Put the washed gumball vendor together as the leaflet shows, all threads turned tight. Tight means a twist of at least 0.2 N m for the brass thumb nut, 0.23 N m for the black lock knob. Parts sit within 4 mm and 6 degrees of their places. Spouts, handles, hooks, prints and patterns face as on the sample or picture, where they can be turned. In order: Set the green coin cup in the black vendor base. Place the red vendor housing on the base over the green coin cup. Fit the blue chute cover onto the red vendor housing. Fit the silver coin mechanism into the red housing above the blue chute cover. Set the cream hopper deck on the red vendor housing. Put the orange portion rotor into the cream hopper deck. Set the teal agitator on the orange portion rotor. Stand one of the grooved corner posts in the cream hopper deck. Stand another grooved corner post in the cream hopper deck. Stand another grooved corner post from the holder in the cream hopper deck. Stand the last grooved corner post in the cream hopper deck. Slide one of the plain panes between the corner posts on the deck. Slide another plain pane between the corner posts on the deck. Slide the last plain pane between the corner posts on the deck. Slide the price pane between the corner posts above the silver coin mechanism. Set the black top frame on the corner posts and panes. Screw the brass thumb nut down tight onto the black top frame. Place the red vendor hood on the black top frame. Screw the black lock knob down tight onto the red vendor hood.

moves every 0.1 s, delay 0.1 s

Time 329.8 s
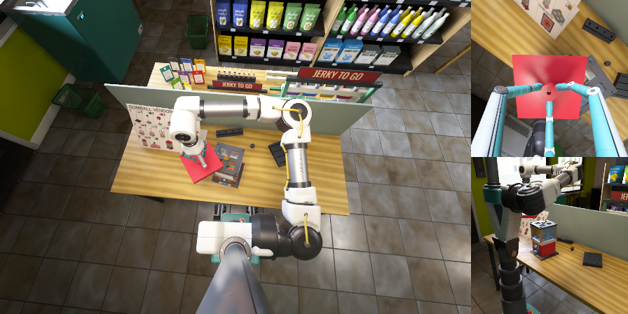C569 R460694326500600500600500504031t500478699i517511699m480512699e550626337

R531491510500478499500
R530495509500478499500
R530498509500477500500
R530498510500478500500
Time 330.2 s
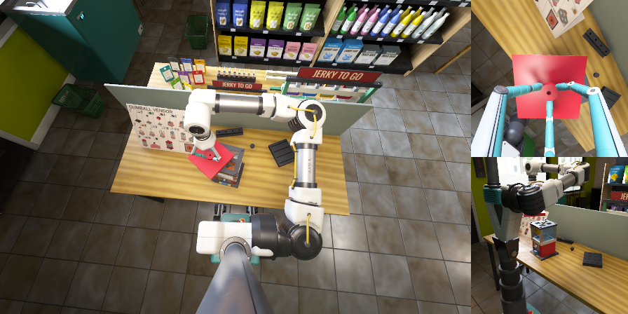C569 R472690330500600500595500532031t500478699i517511699m480512699e561627337

R530499510500478500500
R529501510500479499500e530508496
R524508507500482499500e525508496
R516515505500488499500
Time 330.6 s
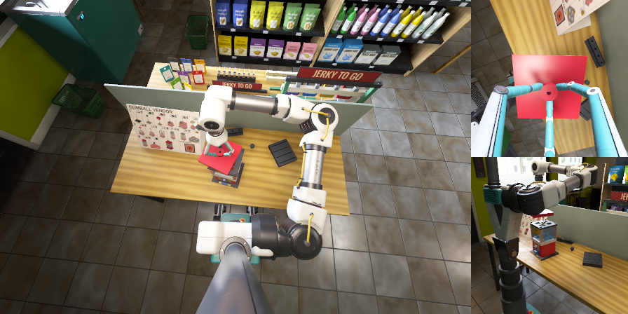C569 R484690334500600500580500560031t500478699i517511699m480512699e572631336

R508518502500493499500
R502515500
R499509499
hold
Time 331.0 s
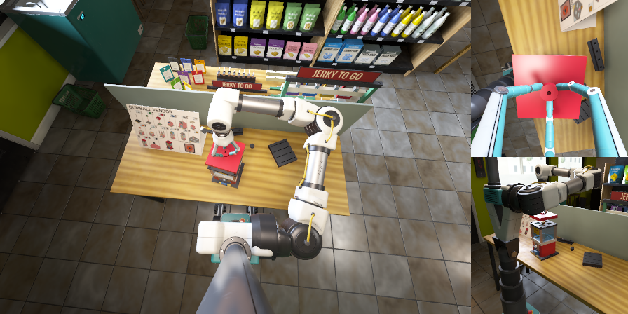C569 R489695336500600500573500568031t500478699i517511699m480512699e576634335

hold
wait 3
R498499499
hold
R498499498
